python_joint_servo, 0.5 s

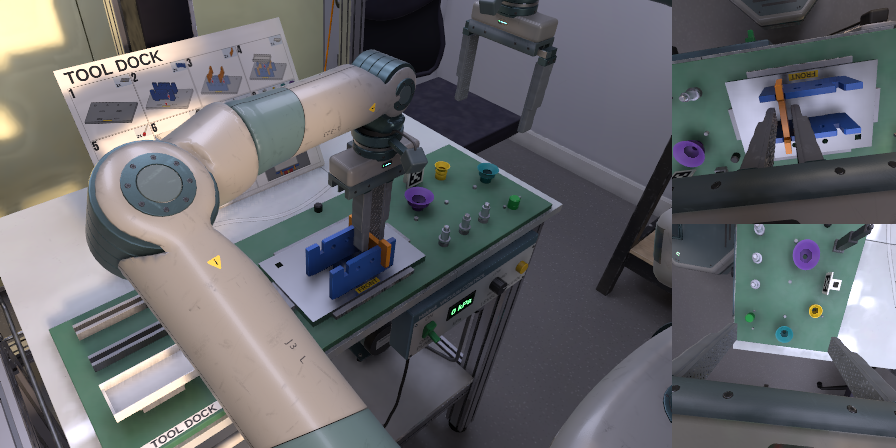R joints 146 41 -125 90 -51 97 -52, 554 -316 1050, 0 0 -100, 100 2 0, 128. L joints 122 14 -97 98 -60 87 -98, 516 -17 933, 0 0 -100, -2 100 0, 21. Torso joints 461. Base. Camera 60 400 1485, 60 -46 -65, -60 -80 2
right.servo_j([2.549, 0.724, -2.175, 1.576, -0.892, 1.699, -0.911])
right.gripper.move(0.128)
left.servo_j([2.122, 0.249, -1.696, 1.718, -1.046, 1.516, -1.702])
left.gripper.move(0.021)
torso.move(0.461)
base.move(0.000, 0.000, 0.000)

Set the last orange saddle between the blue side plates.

right.servo_j([2.549, 0.723, -2.175, 1.575, -0.891, 1.699, -0.911])
left.servo_j([2.172, 0.310, -1.658, 1.704, -0.997, 1.596, -1.746])
